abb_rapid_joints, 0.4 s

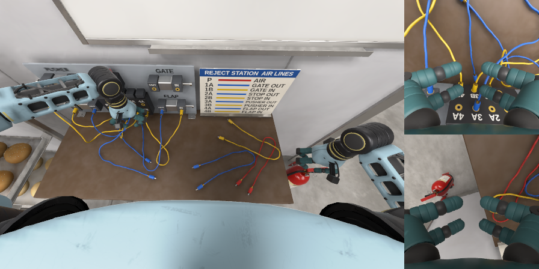R joints -38 51 25 131 55 -96 -55, 287 -385 132, 0 0 -100, 29 96 0, 20, tips 19 -18 109, 19 18 109, -19 18 109, -19 -18 109. L joints 82 64 -101 107 79 -76 -35, 440 294 149, 0 5 -100, -16 99 5, 22, tips 19 19 109, 19 -19 109, -19 -19 109, -19 19 109. Torso joints 834. Base. Head 1 62. Camera 115 2 675, 47 1 -88, 2 -100 0
T_ROB_R: MoveAbsJ [-38.1,50.9,25.4,130.8,55.3,-95.7,-55.4], vmax, fine, tool0;
T_ROB_R: g_MoveTo 19.6;
T_ROB_R: Set_thumb [18.6,-17.9,109.1];
T_ROB_R: Set_index [18.6,17.9,108.9];
T_ROB_R: Set_middle [-18.6,17.9,108.9];
T_ROB_R: Set_ring [-18.6,-17.8,109.0];
T_ROB_L: MoveAbsJ [82.0,63.6,-100.5,107.4,78.7,-76.4,-34.9], vmax, fine, tool0;
T_ROB_L: g_MoveTo 22.4;
T_ROB_L: Set_thumb [18.6,19.1,109.3];
T_ROB_L: Set_index [18.6,-19.5,108.6];
T_ROB_L: Set_middle [-18.6,-18.8,109.2];
T_ROB_L: Set_ring [-18.6,18.9,108.9];
Set_torso [833.6];
Set_base [0.0,0.0,0.0];
Set_head [1.3,61.8];

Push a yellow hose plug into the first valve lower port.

T_ROB_R: MoveAbsJ [-38.1,50.9,25.4,130.8,55.2,-95.7,-55.4], vmax, fine, tool0;
T_ROB_R: g_MoveTo 20.4;
T_ROB_R: Set_thumb [18.6,-18.4,108.6];
T_ROB_R: Set_index [18.6,18.2,109.1];
T_ROB_R: Set_middle [-18.6,18.2,109.1];
T_ROB_R: Set_ring [-18.6,-18.3,109.1];
T_ROB_L: MoveAbsJ [79.1,66.8,-100.6,107.8,79.2,-71.5,-34.4], vmax, fine, tool0;
T_ROB_L: g_MoveTo 20.3;
T_ROB_L: Set_thumb [18.5,18.1,109.3];
T_ROB_L: Set_index [18.6,-18.3,108.6];
T_ROB_L: Set_middle [-18.6,-18.2,109.0];
T_ROB_L: Set_ring [-18.6,17.9,108.9];
